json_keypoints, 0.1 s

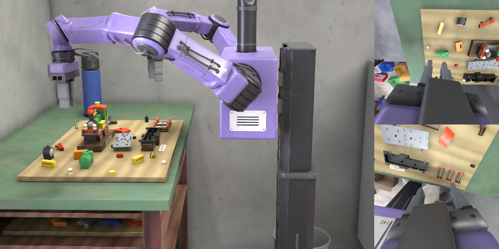R 384 -230 233, 0 0 -100, 45 -89 0, 66. L 573 206 223, -1 0 -100, -13 -99 0, 23. Base. Camera 53 1684 526, 11 -96 -24, -99 -11 -2
{"right": {"points": [383.1, -229.7, 353.4, 364.1, -191.2, 233.4, 403.1, -267.9, 233.4]}, "left": {"points": [573.6, 205.7, 342.5, 570.1, 184.6, 222.5, 575.7, 227.4, 222.6]}, "base": [0.0, 0.0, 0.000]}

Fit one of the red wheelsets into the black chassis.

{"right": {"points": [381.7, -253.9, 328.3, 355.7, -219.8, 208.2, 408.6, -287.7, 208.3]}, "left": {"points": [607.0, 199.5, 287.4, 603.3, 178.7, 167.3, 611.4, 221.1, 167.5]}, "base": [0.2, 0.0, 0.000]}
